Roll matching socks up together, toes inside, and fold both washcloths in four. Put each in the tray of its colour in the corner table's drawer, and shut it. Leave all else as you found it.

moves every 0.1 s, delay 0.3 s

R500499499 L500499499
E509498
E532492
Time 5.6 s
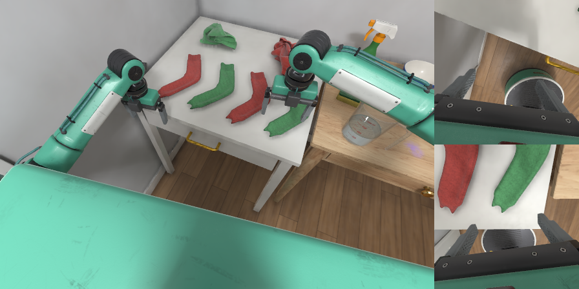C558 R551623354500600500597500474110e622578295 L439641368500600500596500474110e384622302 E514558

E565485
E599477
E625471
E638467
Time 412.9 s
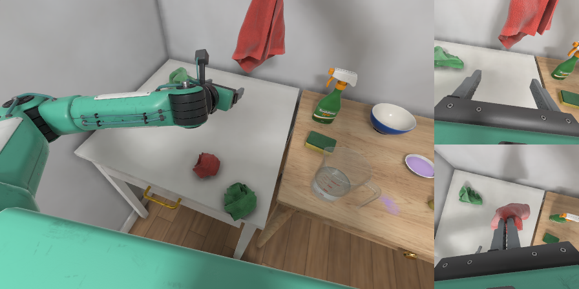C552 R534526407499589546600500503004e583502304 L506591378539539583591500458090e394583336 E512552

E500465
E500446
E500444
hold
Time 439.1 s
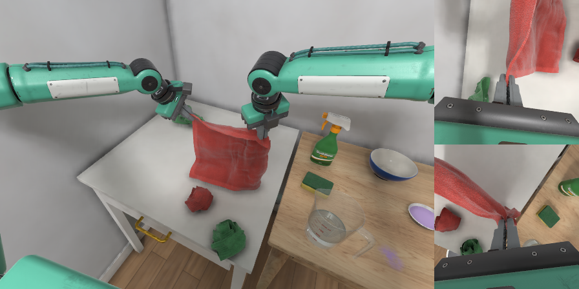C542 R534596368512597523594481528003e599523299 L480598398547582534461553425003e377540329 E517542

R508511513 L508511513
R508512513 L507512512
R508512512 L507511512
R507510510 L507510511
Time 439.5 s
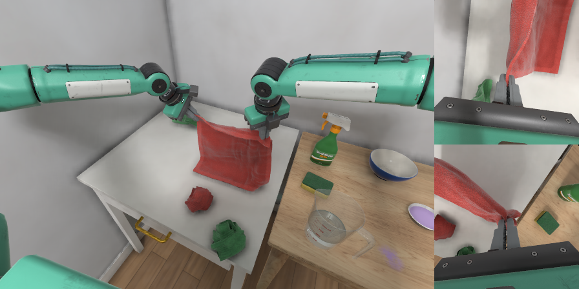C542 R537601374512597523594481528003e598527301 L483604404547582534461553425003e382542334 E517542

R506508508 L506507509e512502508
R504505506 L505505505
R503503504 L503503504
hold
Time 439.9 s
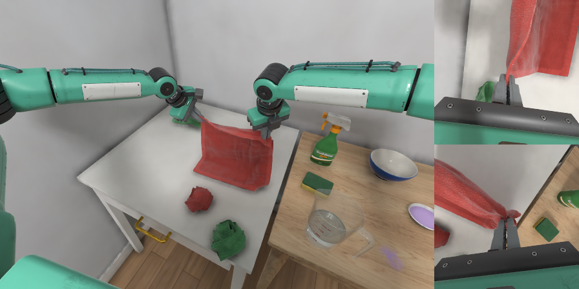C542 R540606380512597523594481528003e598532302 L486609410547582533461553425003e387544337 E517542

hold
hold
R501499499
hold
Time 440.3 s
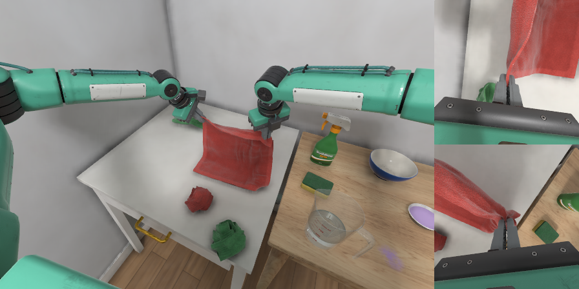C542 R541608382512596523594481528003e597533303 L487611412547582534461553425003e390544339 E517542

hold
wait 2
R500497496500502500500 L500497497
R499494494500504501500 L499494495
R498491493500506502500 L497491492
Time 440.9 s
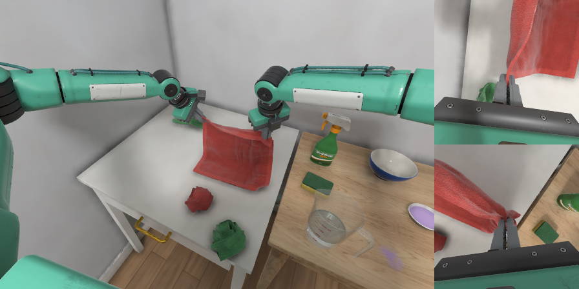C542 R541608382512596523594481528003e597534303 L487611412547582534461553425003e390544339 E517542

R497489491499508502500 L496489490
R496487488499510503500 L495487489500501501500
R495485487499511504500e500490497 L495484487
R495483486499513504500 L495483486
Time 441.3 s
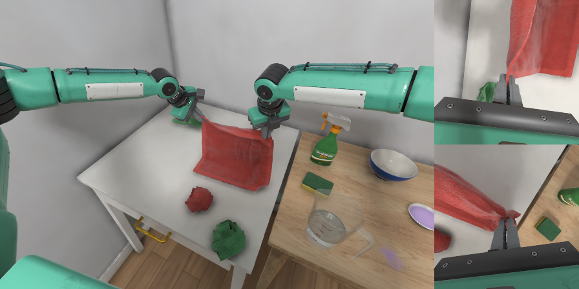C542 R540606380512597522596483521003e598532303 L486609410547582534461553425003e388544338 E517542

R494483486499513504500 L494483486
R494484486500513503500 L494483486
R495484486500513503500 L494484486
R494483485499512504500 L493483485e490494491
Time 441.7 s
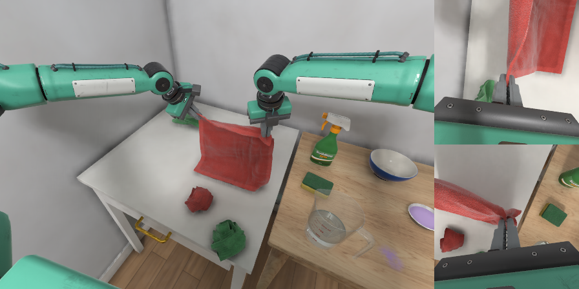C542 R538600375511598519599488504003e598528301 L484603405546582534460553425003e384542335 E517542

R493482483499512504500 L492482483e491493491
R492482481499510503500 L492482481
R492483480500507502500 L491483480
R492485480500504501500 L490484480
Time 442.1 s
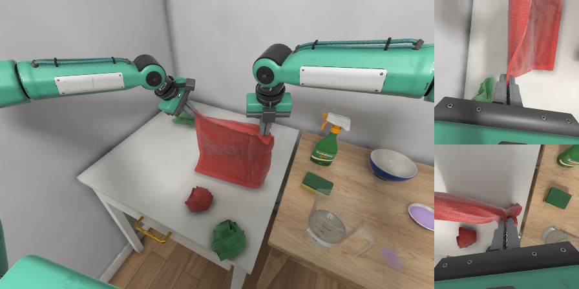C542 R535594370509598516599493486003e599524300 L481596400547582534460553425003e379540331 E517542

R491486479e499489495 L490486479
R490486478e498488495 L491486479
R490486478e498490496 L490487479
R492487481e499492497 L492488481
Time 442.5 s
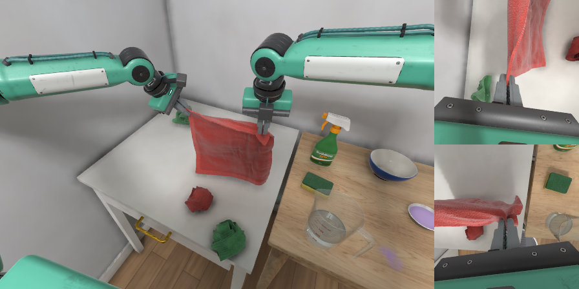C542 R531587362508598515597496477003e600520297 L476589392547582534460553425003e373538325 E517542

R494490484e498494498 L493490484
R496493488 L495492488
R497495492 L497494491
R499496495
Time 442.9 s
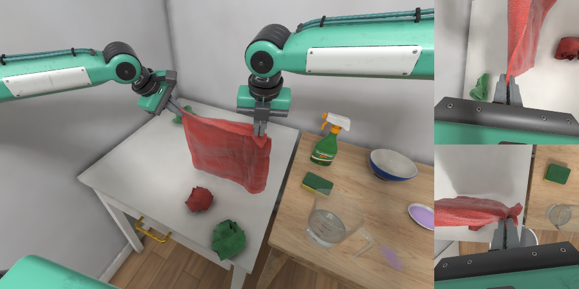C542 R527582354508598515597496477003e600515295 L472585384547582534460553425003e367539320 E517542

R500498497
hold
hold
hold
